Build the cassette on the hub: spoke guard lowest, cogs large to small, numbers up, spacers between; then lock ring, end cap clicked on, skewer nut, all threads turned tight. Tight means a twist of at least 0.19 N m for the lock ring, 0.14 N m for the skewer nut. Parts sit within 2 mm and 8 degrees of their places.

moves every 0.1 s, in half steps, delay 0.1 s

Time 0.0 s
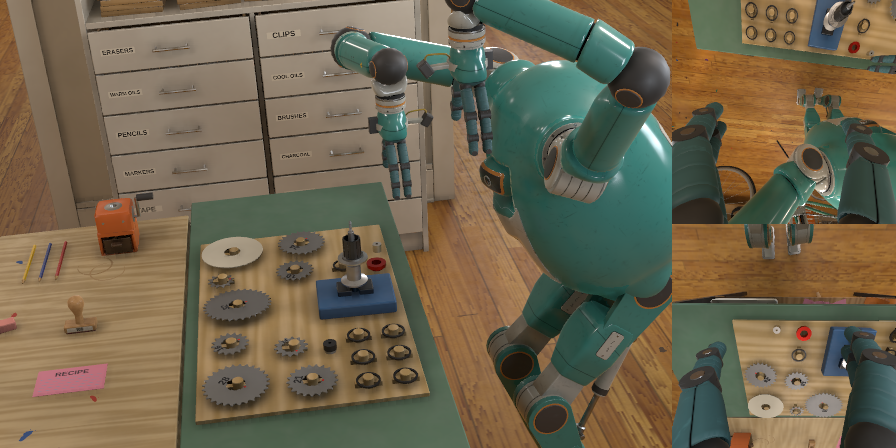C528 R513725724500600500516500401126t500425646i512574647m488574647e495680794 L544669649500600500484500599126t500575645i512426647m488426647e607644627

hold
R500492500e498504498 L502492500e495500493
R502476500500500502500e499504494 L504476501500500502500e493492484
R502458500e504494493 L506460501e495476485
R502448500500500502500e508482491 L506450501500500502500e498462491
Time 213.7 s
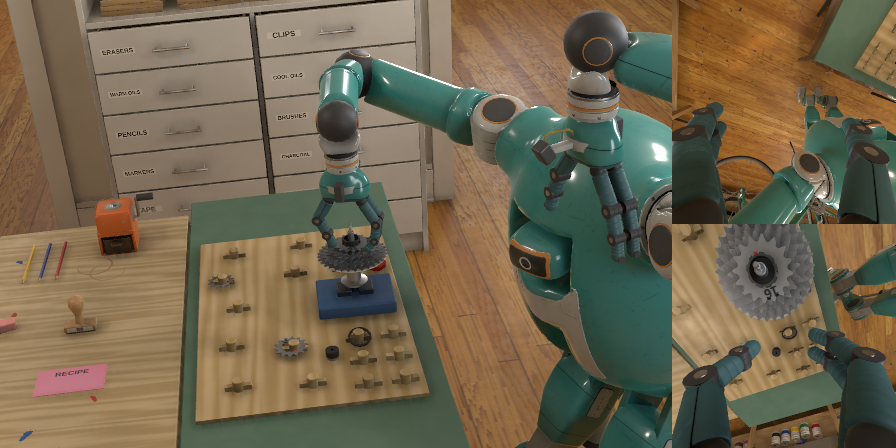C528 R491726655503600501595497469053t500465646i512535647m488535647e495673728 L568654535500600500458500591126t500575645i512426647m488426647e635630528

R503614458498588502500t500504499i500497499m500497499
R501614474498582502500t500500501i500499500m500499500
R501596488498558502500t500499500
R503570496500532500500
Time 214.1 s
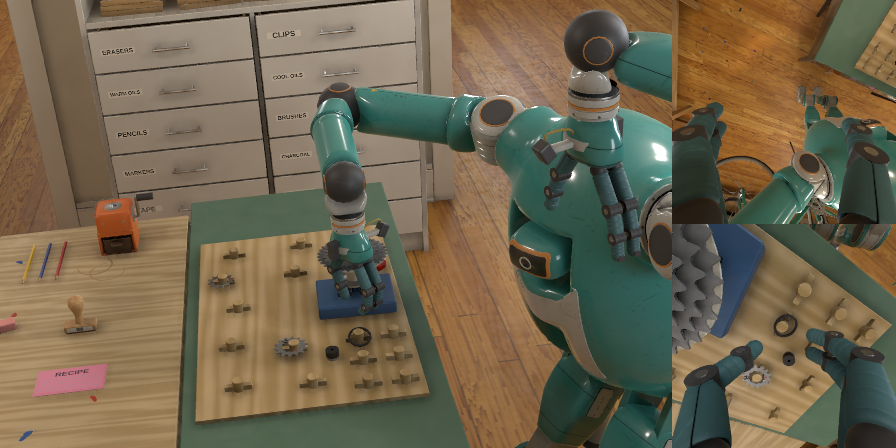C528 R491750644502600498557498418047t500468645i512532646m488532646e489686719 L568654535500600500458500591126t500575645i512426647m488426647e635630528

R502542500500514500500
R500524502
hold
hold
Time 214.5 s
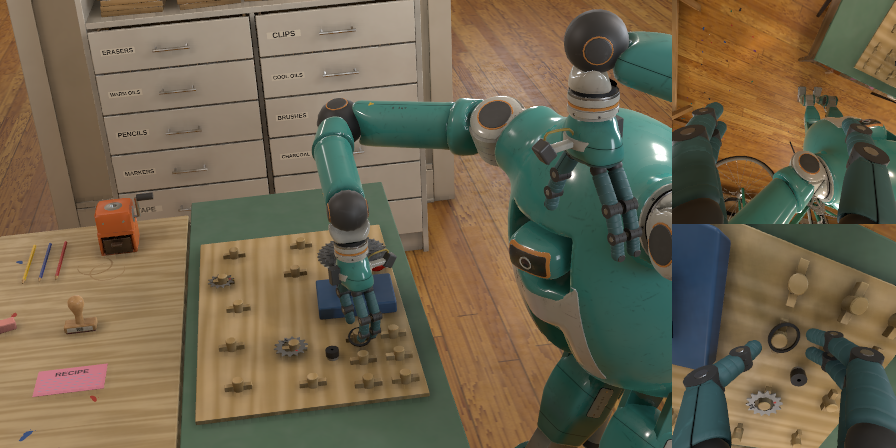C528 R492761644501600498544498410049t500466645i512532646m488532647e488692718 L568654535500600500458500591126t500575645i512426647m488426647e635630528

R500500500
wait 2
Rt500498501i500502501m500502501
Rt500492503i500512503m500512503
Rt500475504i500524503m500524503
Rt500466501i500536500m500536500
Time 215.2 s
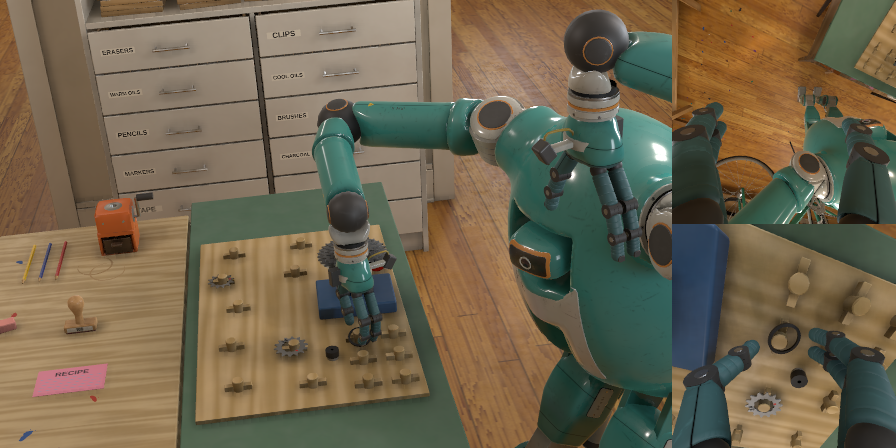C528 R492761644501600498544498410061t500461647i512539649m488539649e488692718 L568654535500600500458500591126t500575645i512426647m488426647e635630528

Rt500471498i500527498m500527498
hold
Rt500491497i500509497m500515496
Rm500512496
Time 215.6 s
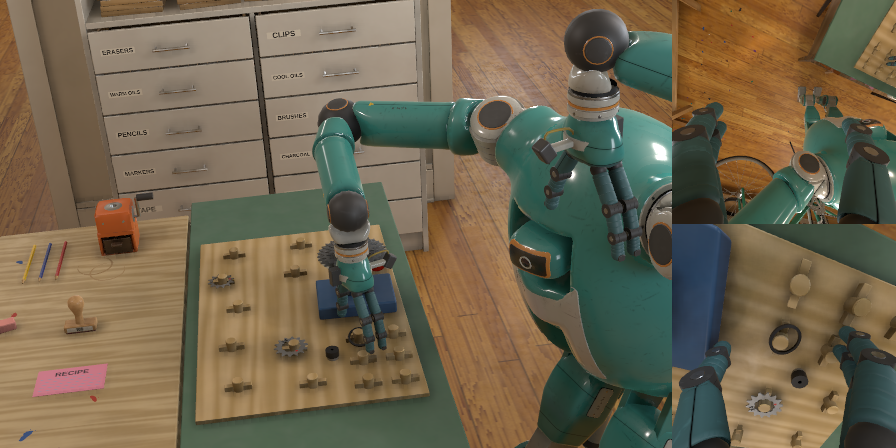C528 R492761644501600498544497410122t500429647i512569648m488567649e489692718 L568654535500600500458500591126t500575645i512426647m488426647e635630528

Rt500496499i500504499m500506498
R500500500500502502500t500508500i500493500m500495499
R500500500500506502500t500512500i500487500m500487500
R502500500502512502500m500488500
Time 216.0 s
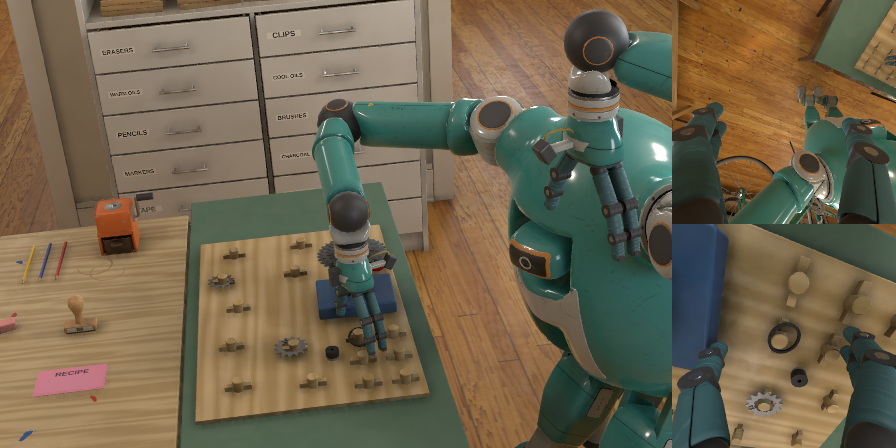C528 R491761644500600498543498410123t500430646i512569647m488570647e488692718 L568654535500600500458500591126t500575645i512426647m488426647e635630528

R500502500502518502500t500509499i500489499m500488500
R500502498503524505500t500507500i500489500m500488500
R502502498505532505500t500506500i500488500m500487500e494498489
R502504500505540505500t500506500i500487500m500486501
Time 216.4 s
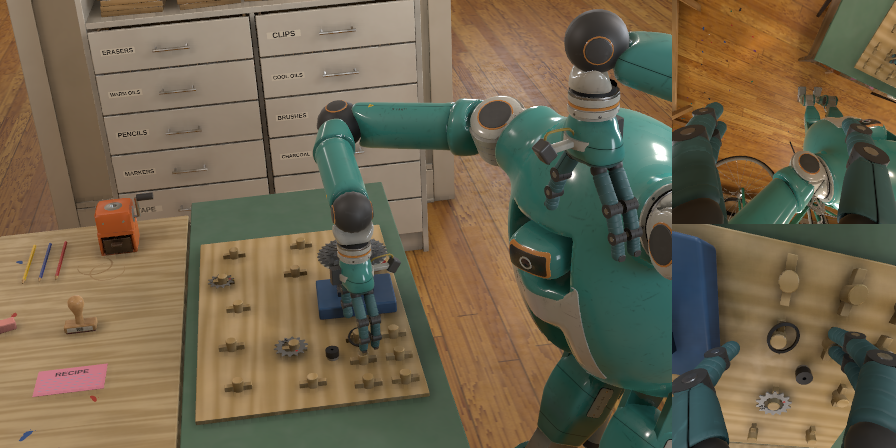C528 R492761643498600499529500404097t500442646i512554646m488558646e488693717 L568654535500600500458500591126t500575645i512426647m488426647e635629528

R500506502507546508500t500506499i500488495m500486498
R500508502508550510500t500507500i500488490m500486495
R500508500508554510500t500507500i500488485m500486490
R501502496506556509500t500508498i500496493m500488487
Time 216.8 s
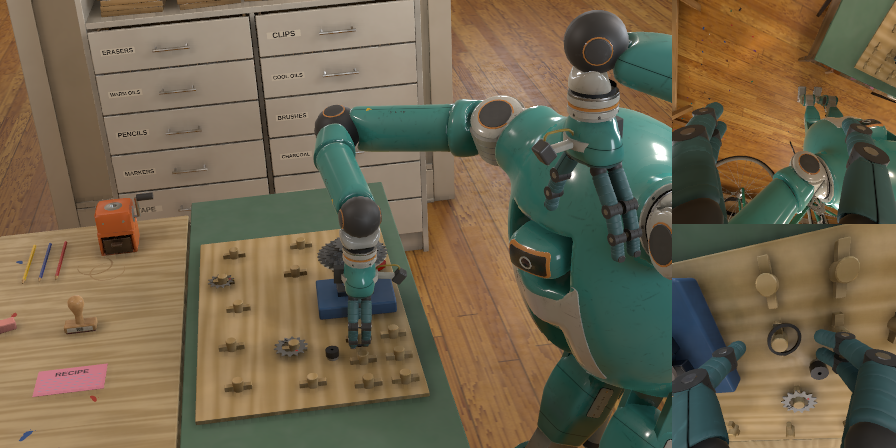C528 R492762644492600505493504400073t500449646i512538640m488541643e487694714 L568654535500600500458500591126t500575645i512426647m488426647e635629528

R501502496506558509500t500509494i500496493m500495493
R501502496508560510500t500509491m500497494
R501502496508562512500t500510488i500498497
R502504498506562511500t500505493e494510470
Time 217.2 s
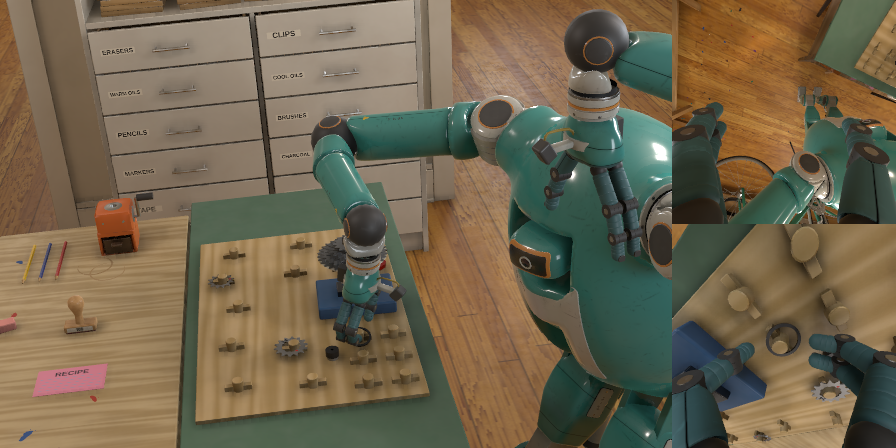C528 R492762643489598514450507414055t500461639i512532631m488533632e485697708 L568654535500600500458500591126t500575645i512426647m488426647e635629528

R502504498506560511500t500503495
R500502498508560510500t500502496
R500502498506558509500t500501501i500499500m500498500
R500504498506556509500t500498502i500501500m500499500e497500477
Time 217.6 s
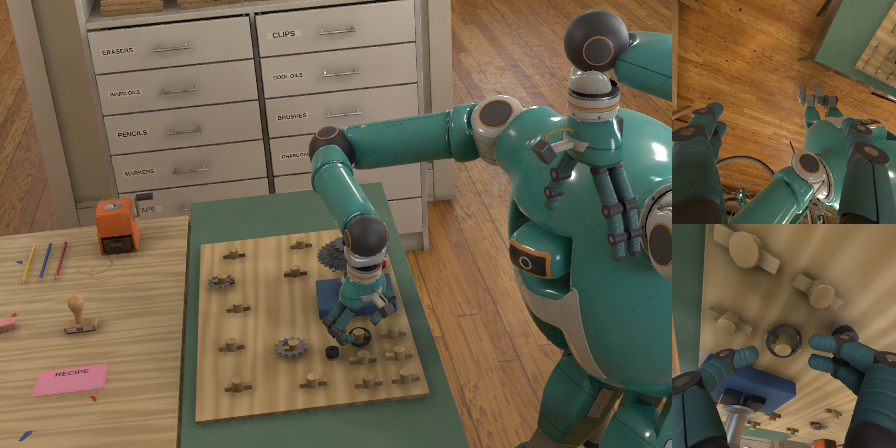C528 R492763643490596524416505446049t500466631i512532631m488532631e484699701 L568654535500600500458500591126t500575645i512426647m488426647e635629528

R500504498506552509500t500501499i500501500e493484476
R500502498504546509500m500501500
R500502498505542507500t500502497e497496487
R498500498505538507500e497484485
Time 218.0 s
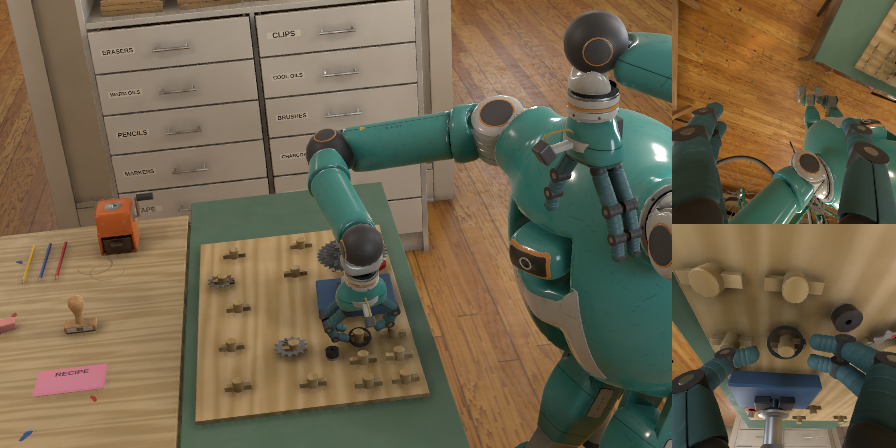C528 R492763642494595531402500482048t500467630i512532631m488532631e483699697 L568654535500600500458500591126t500575645i512426647m488426647e635630528

R500502500503532505500e497480487
R500502500501524504500
R500502500502516502500
R500500500502508502500
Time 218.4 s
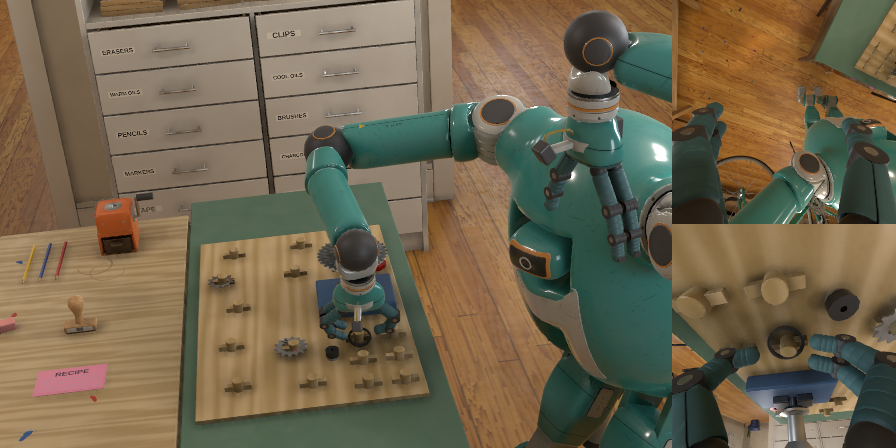C528 R492764642498594534400497504048t500467630i512532631m488532631e482696694 L568654535500600500458500591126t500575645i512426647m488426647e635630528

R500500500
R500500500500500500500
hold
R500500500
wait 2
R497508504
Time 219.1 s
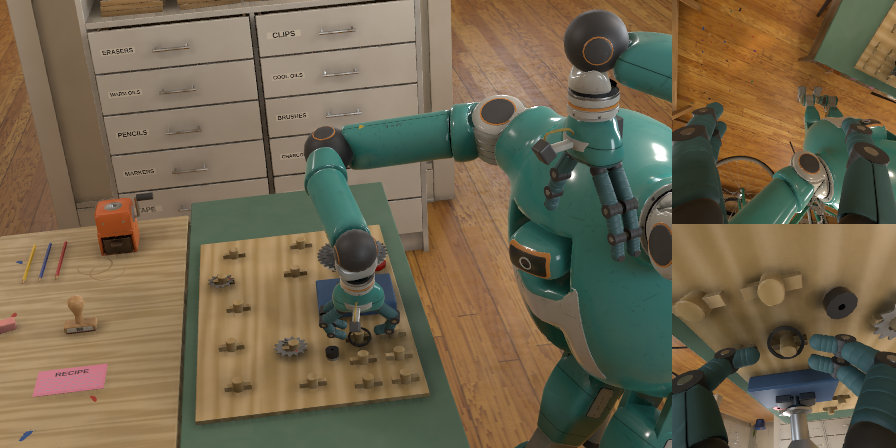C528 R492764642498594535400496506048t500467630i512532631m488532631e482696694 L568654535500600500458500591126t500575645i512426647m488426647e635630528

R497514505
R497514505
R499512506
R501508504
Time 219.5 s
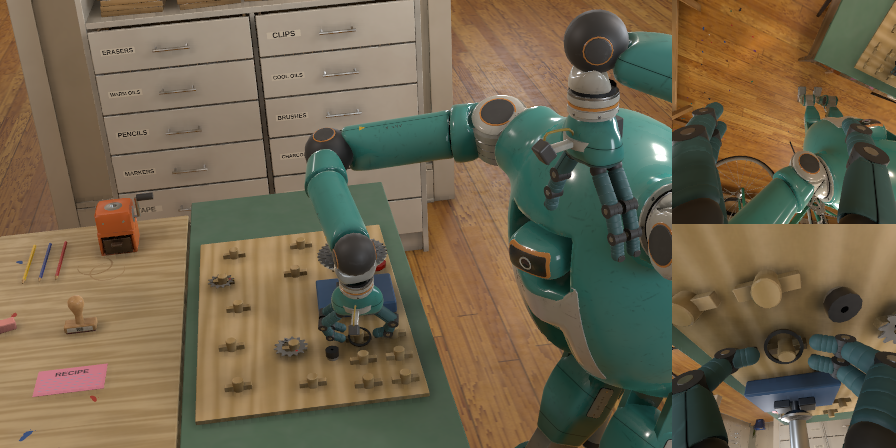C528 R492766643498594535400496506048t500467630i512532631m488532631e482697695 L568654535500600500458500591126t500575645i512426647m488426647e635630528

R502506502
hold
hold
Rt500503500i500495500m500496500
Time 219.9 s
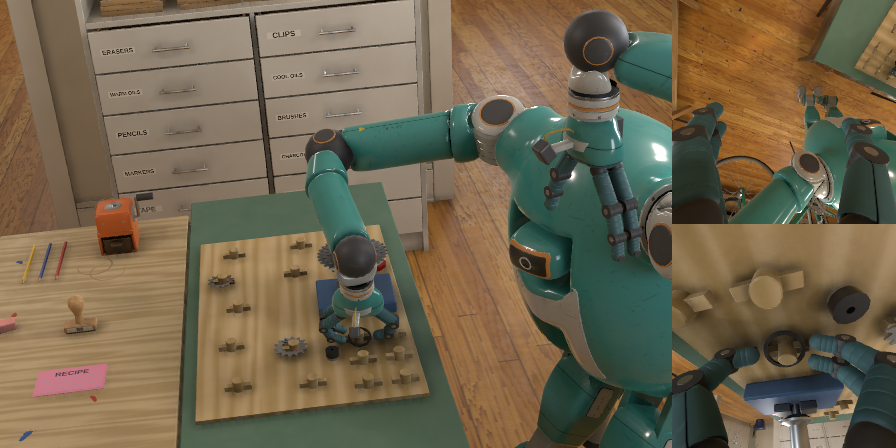C528 R492767644498594535400496506048t500467630i512532631m488532631e483698695 L568654535500600500458500591126t500575645i512426647m488426647e635630528

Rt500511500i500488500m500488500
Ri500488500m500488500
Rt500506500i500490500m500490500
R498500500t500500499i500500499m500500499
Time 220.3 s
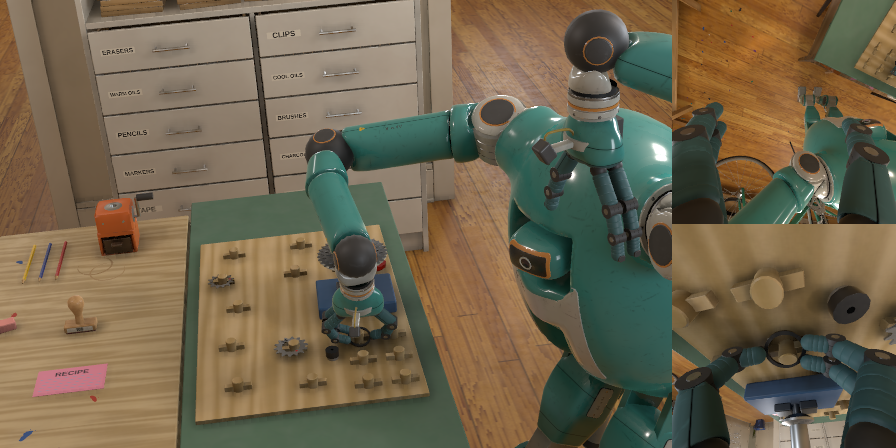C528 R492767644498594535400496506034t500473631i512524631m488524631e483698695 L568654535500600500458500591126t500575645i512426647m488426647e635630528

Rt500502498i500500499m500500499
Rt500503497i500500498m500499498
Rt500505498i500498499m500497499
hold
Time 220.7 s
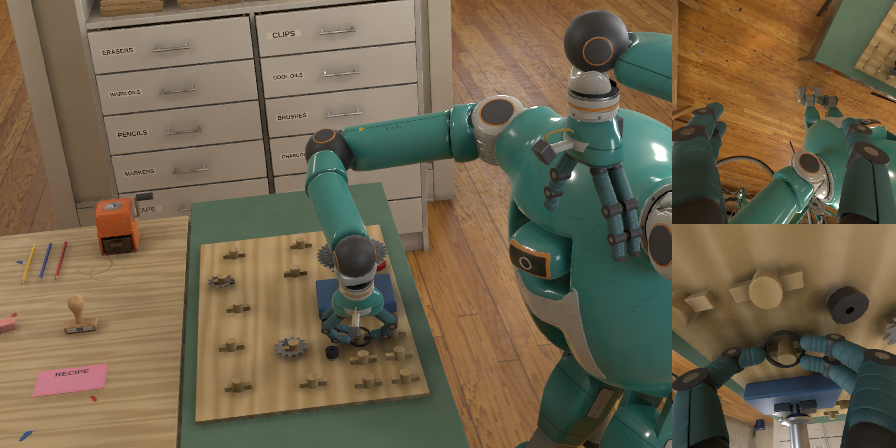C528 R492767644498594535400496506034t500473629i512524630m488524630e483698695 L568654535500600500458500591126t500575645i512426647m488426647e635630528

Ri500497500
hold
Ri500496499m500496499
R500500500
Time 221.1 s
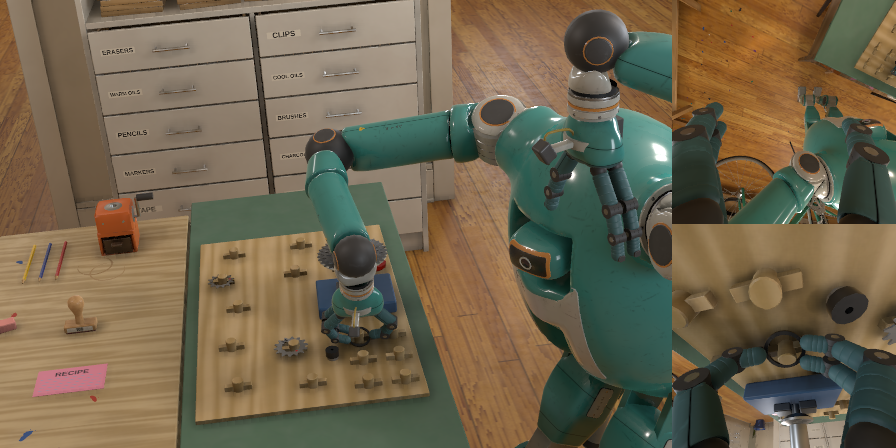C528 R492767644498594535400496506033t500474629i512524631m488523630e483698695 L568654535500600500458500591126t500575645i512426647m488426647e635630528

R500498500
R500496500
R500494500
hold
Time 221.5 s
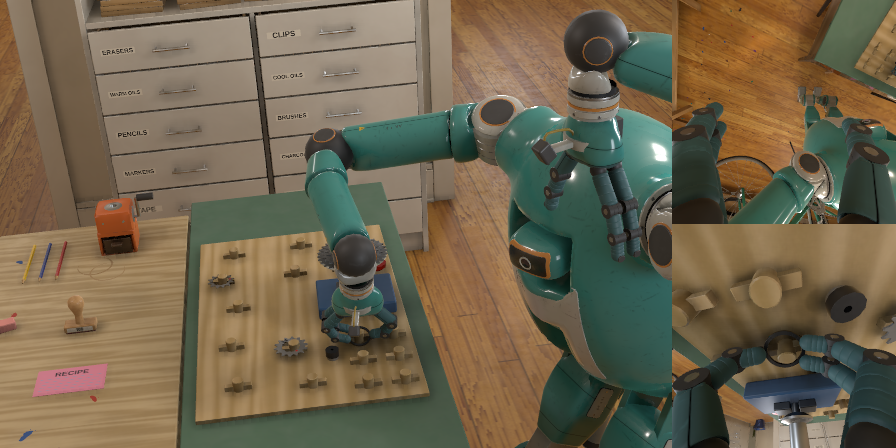C528 R492767644498594535400496506033t500473630i512523631m488523630e483697695 L568654535500600500458500591126t500575645i512426647m488426647e635630528

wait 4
R500498500
hold
R500496502498500500500
R500494502494500499500
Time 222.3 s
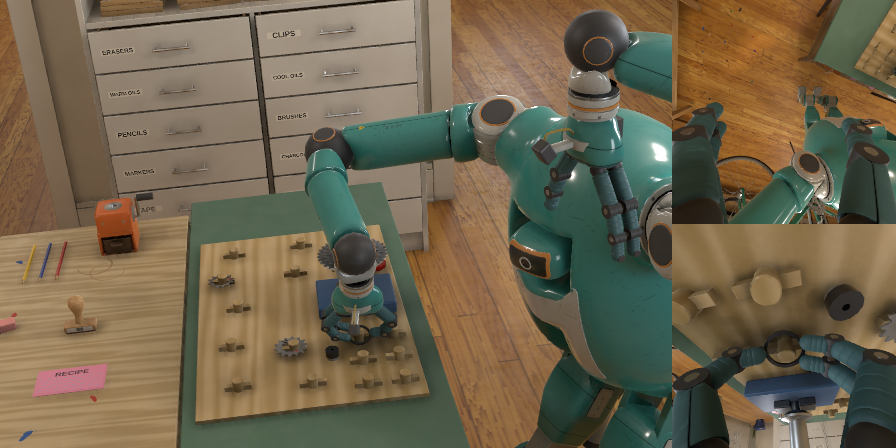C528 R492766644498594535400496506033t500473630i512523631m488523630e483697695 L568654535500600500458500591126t500575645i512426647m488426647e635630528

R500494502490500498500
R502492502486500499500
R502492502482500498500
R500492502480500496500
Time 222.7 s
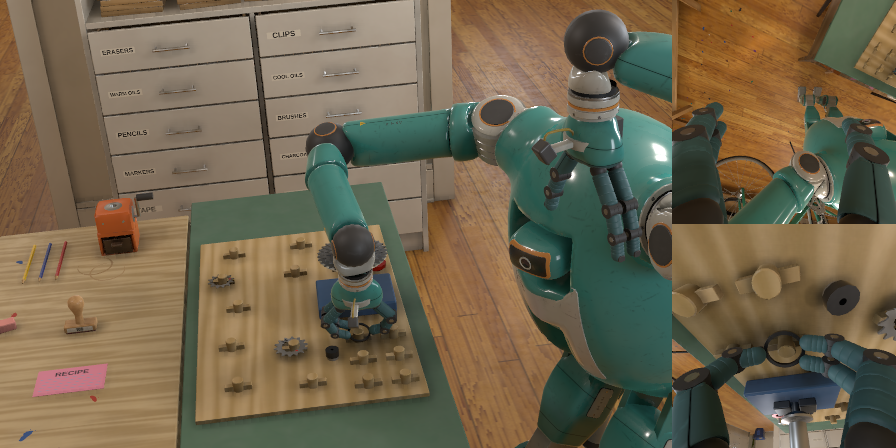C528 R492765644499596528400497506033t500473630i512523631m488523630e483696700 L568654535500600500458500591126t500575645i512426647m488426647e635630528

R500492502480502496500
R499494504480500498500
R499492504476500497500
R501492506477500495500
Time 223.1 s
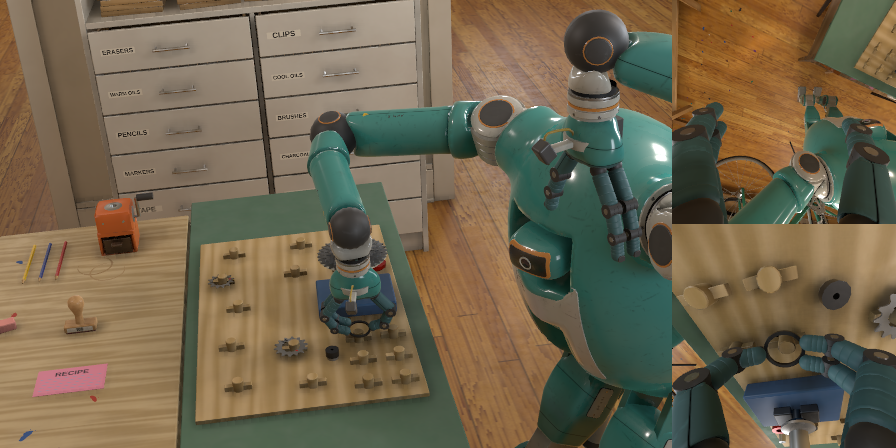C528 R492763644501599513400500507033t500473630i512523631m488523630e485694709 L568654535500600500458500591126t500575645i512426647m488426647e635630528

R501496504478500495500
R500500502484500499500
R500500502492500498500
R500500500496500499500
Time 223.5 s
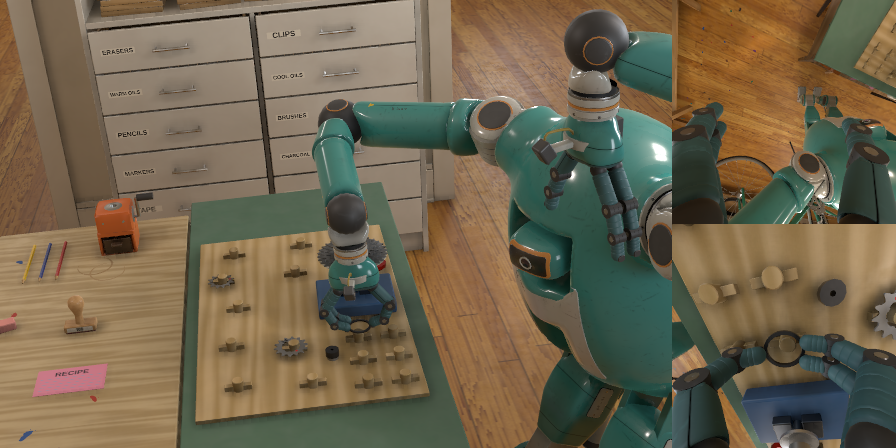C528 R492762645503600497400504506033t500473630i512523631m488523630e489693719 L568654535500600500458500591126t500575645i512426647m488426647e635630528

hold
hold
hold
R500486500
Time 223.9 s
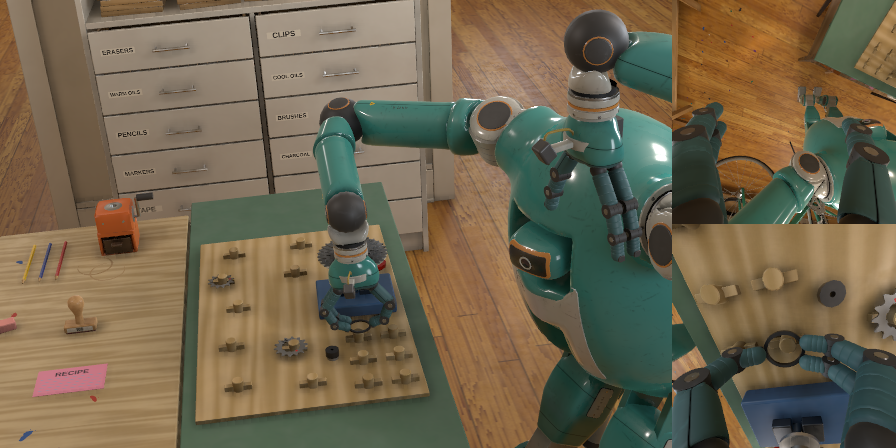C528 R492762645504600496400504506033t500473630i512523631m488523630e489692720 L568654535500600500458500591126t500575645i512426647m488426647e635630528

R500468500
R499440504e503462507
R498418510502500500500e505448507
R497402522
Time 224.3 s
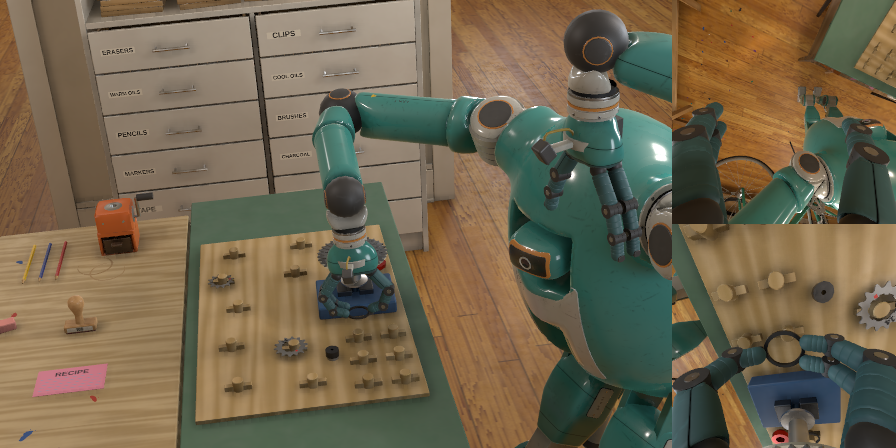C528 R492752645503600496400504506033t500473630i512523631m488523630e490688721 L568654535500600500458500591126t500575645i512426647m488426647e635630528

R499396535502500500500
R499394545504500501500
R497400554504500501500t500506497i500495498m500496499
R496414567
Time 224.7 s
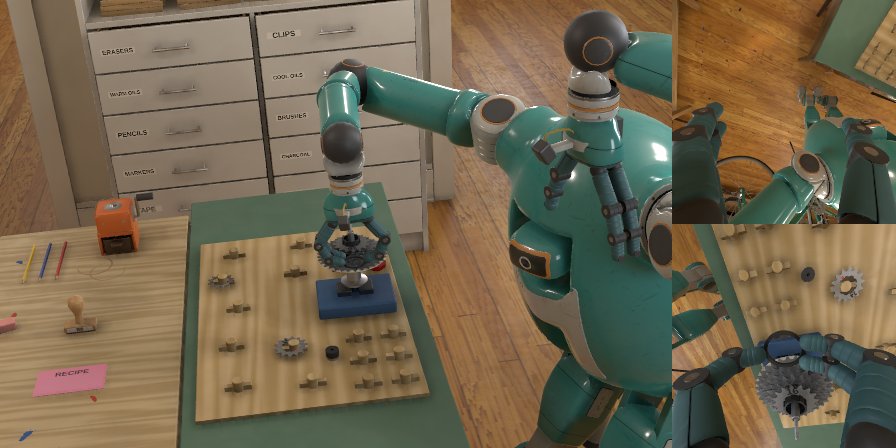C528 R492729654502600498400502506033t500473630i512523631m488523630e494675728 L568654535500600500458500591126t500575645i512426647m488426647e635629528

R496432577502500500500
R495464581
R496498577502500500500
R498534557504500501500
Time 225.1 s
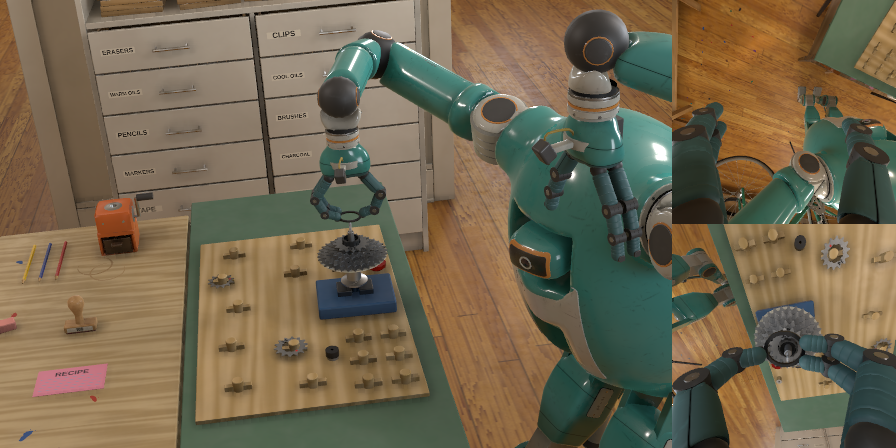C528 R491718670501600498400502506032t500474630i512523630m488523631e507666741 L568654535500600500458500591126t500575645i512426647m488426647e635629528

R499556535
R499558516
R499548506
R500532500
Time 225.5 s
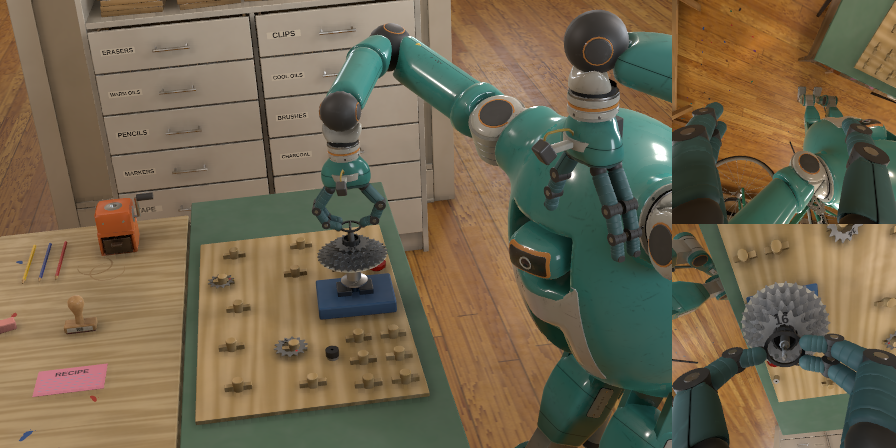C528 R491729677501600500400501506032t500474630i512523630m488523631e515665747 L568654535500600500458500591126t500575645i512426647m488426647e635630528

R500518500
R500508500500500502500
hold
R500500500
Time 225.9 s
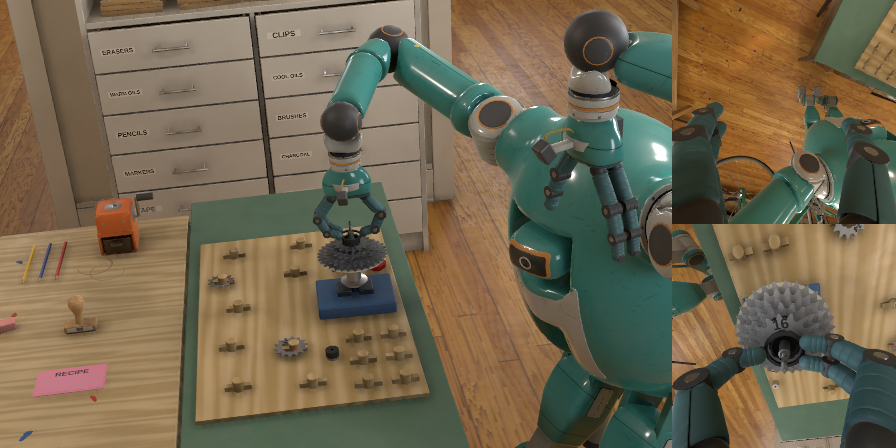C528 R491732677501600500400501506032t500474630i512523630m488523631e514666747 L568654535500600500458500591126t500575645i512426647m488426647e635630528

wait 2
R500502500
R498504500
R500504498
hold
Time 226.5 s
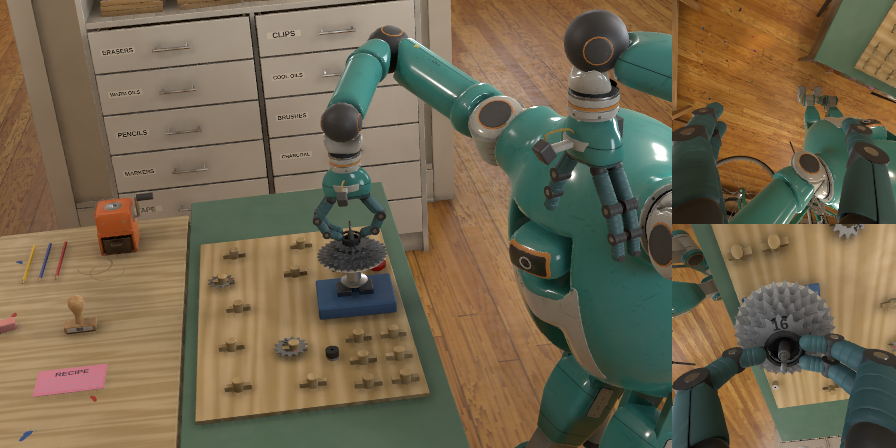C528 R491733677501600500400501506032t500474630i512523630m488523631e514666747 L568654535500600500458500591126t500575645i512426647m488426647e635629528

R502502500
R502502502
R499500504
R496500501
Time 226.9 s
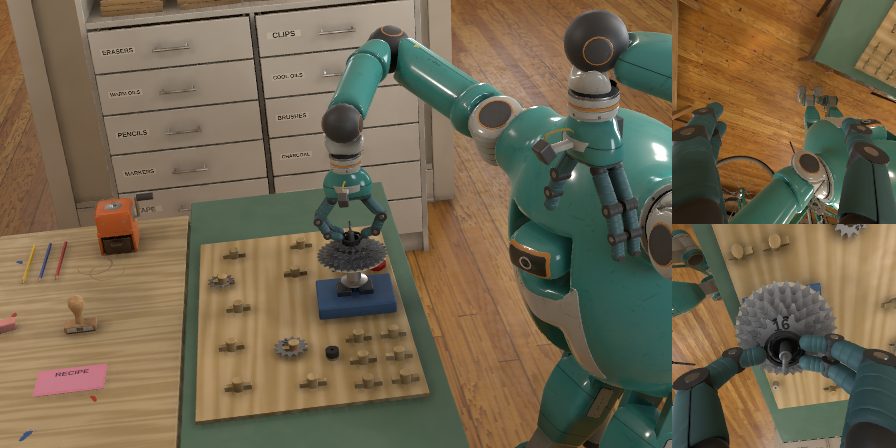C528 R491733677501600500400501506032t500474630i512523630m488523631e514666747 L568654535500600500458500591126t500575645i512426647m488426647e635629528

hold
R501500496
R503500496
R504500501
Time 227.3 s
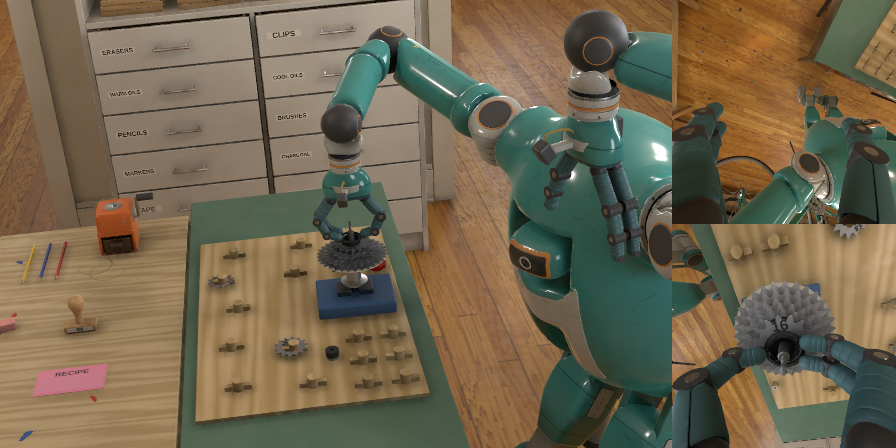C528 R491733677501600500400501506032t500474630i512523630m488523631e514666747 L568654535500600500458500591126t500575645i512426647m488426647e635629528

R502502502
R497502504
hold
R498500498
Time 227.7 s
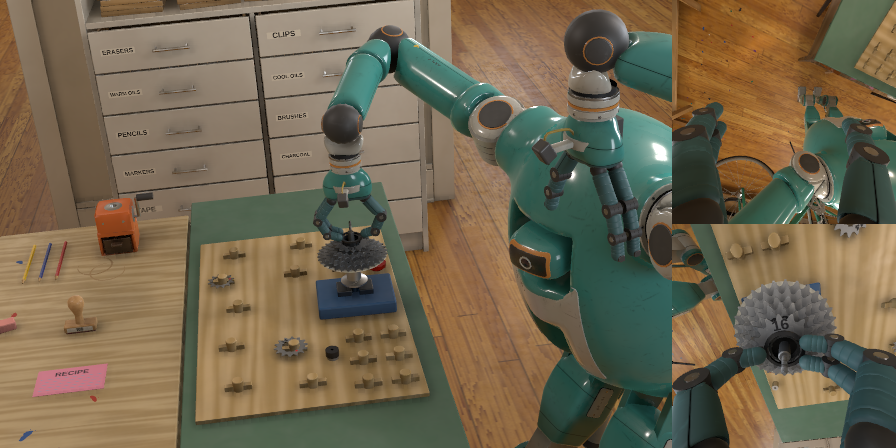C528 R491734677501600500400501506032t500474630i512523630m488523631e515666747 L568654535500600500458500591126t500575645i512426647m488426647e635629528

hold
R500502498
R500506500
R500510500t500505498i500497499m500497499
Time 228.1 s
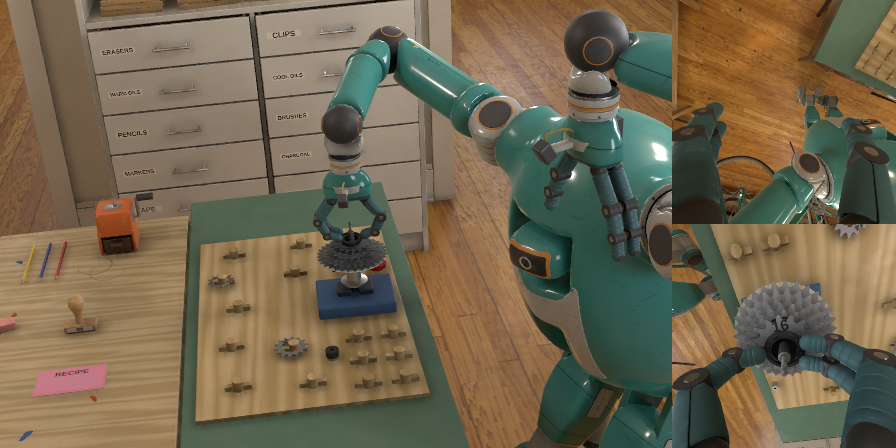C528 R491734677500600500400500506032t500474630i512523630m488523630e514666747 L568654535500600500458500591126t500575645i512426647m488426647e635629528

R500508500t500502500i500499500m500499500
Rt500499500i500501500m500501500
Rt500498500i500502500m500502500
Rt500496500i500504500m500504500
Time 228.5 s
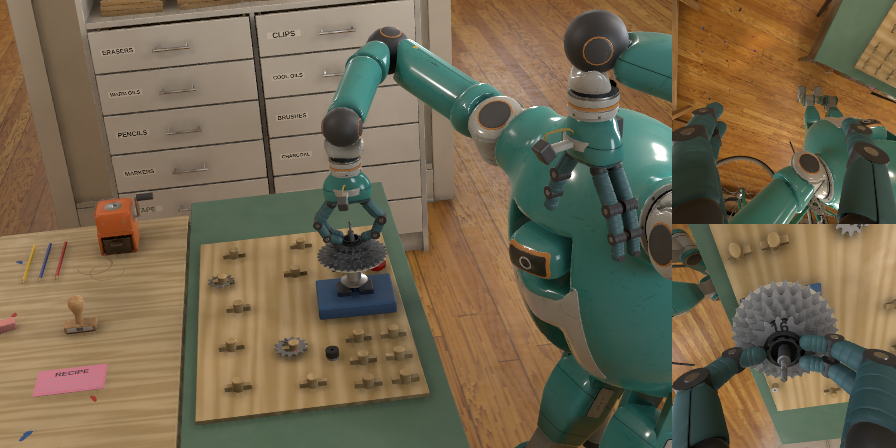C528 R491735677501600500400501506033t500473630i512523631m488523631e514667747 L568654535500600500458500591126t500575645i512426647m488426647e635629528

Rt500495500i500505500m500505500
Ri500506500m500506500
Rm500505500
hold
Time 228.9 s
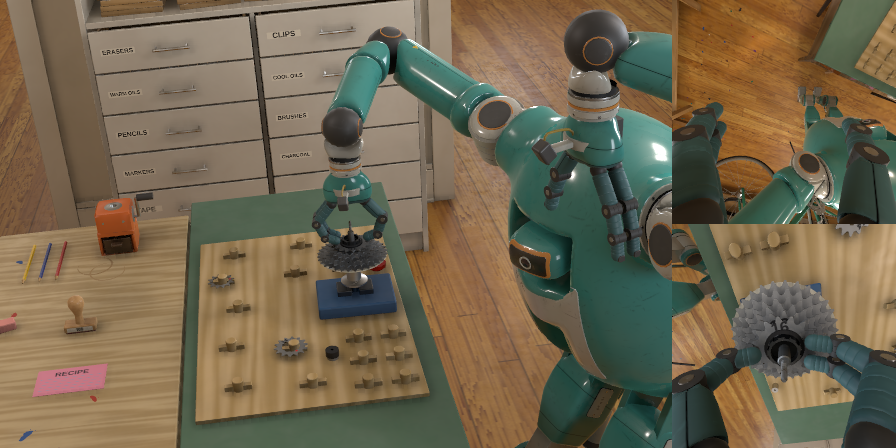C528 R491735677501600500400501506043t500468630i512529631m488529631e514667747 L568654535500600500458500591126t500575645i512426647m488426647e635629528

hold
hold
R500492500
R500484500
R500482500
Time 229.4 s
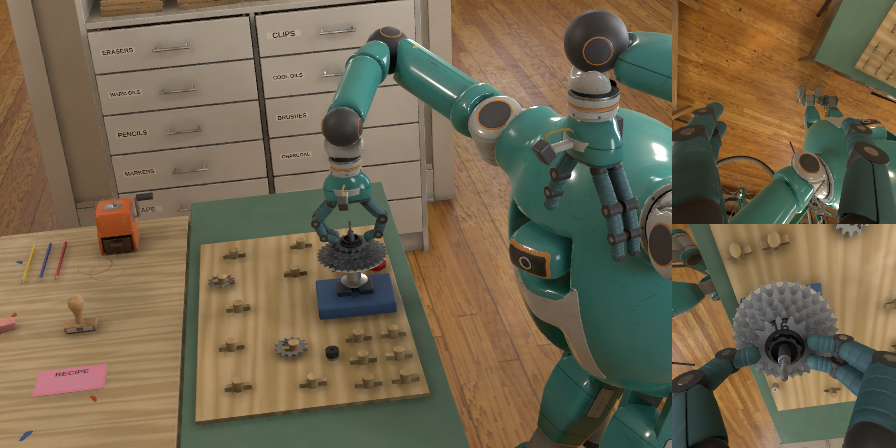C528 R491734677501600500400501506046t500468630i512531631m488531631e514666747 L568654535500600500458500591126t500575645i512426647m488426647e635629528

R500486500
R500492500
hold
hold
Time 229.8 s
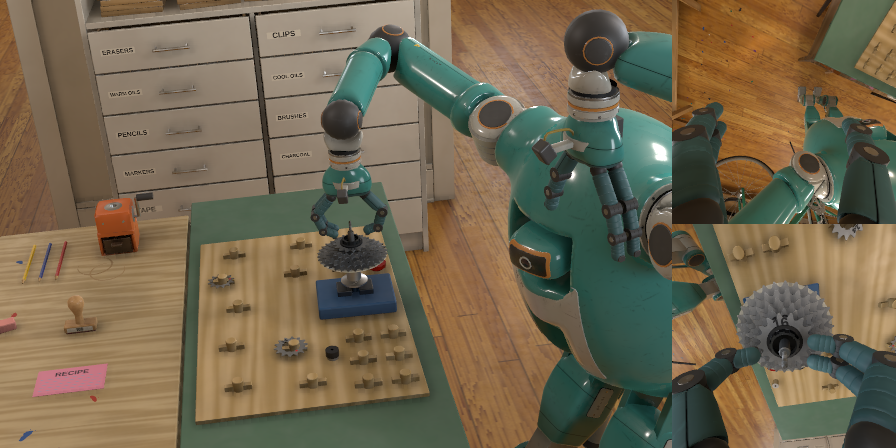C528 R491731677501600500400501506046t500468630i512531631m488531631e515666747 L568654535500600500458500591126t500575645i512426647m488426647e635629528

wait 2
R500498500
R500496500
R500494500
R500494500
hold
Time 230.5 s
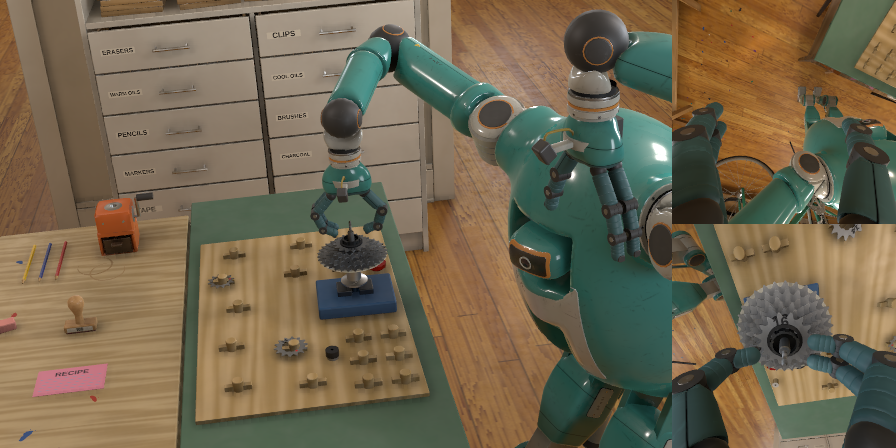C528 R491731677501600500400501506046t500468630i512531631m488531631e515665747 L568654535500600500458500591126t500575645i512426647m488426647e635629528

hold
hold
Rt500497502i500503502m500503502
Rt500482508i500520509m500519509
Rt500458507i500546509m500546509
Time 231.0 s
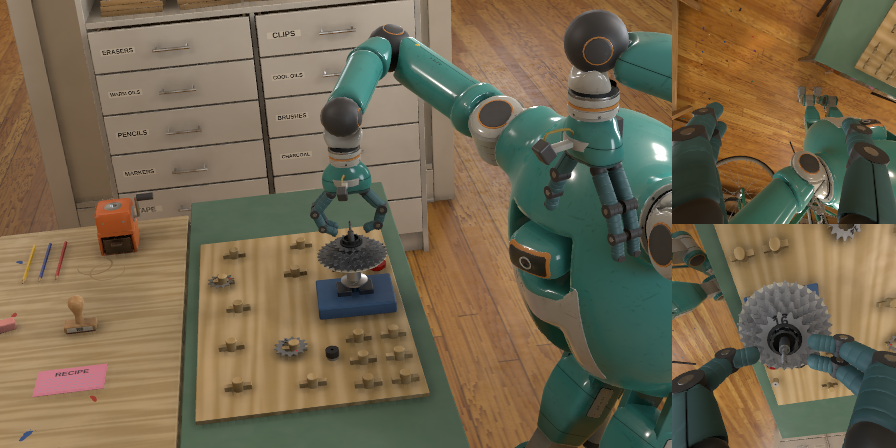C528 R491730677501600500400501506050t500466631i512532632m488533632e515665747 L568654535500600500458500591126t500575645i512426647m488426647e635629528

Rt500442498i500562498m500562498
Rt500450489i500552488m500552488
Rt500469487i500530487m500530487
Rt500486492
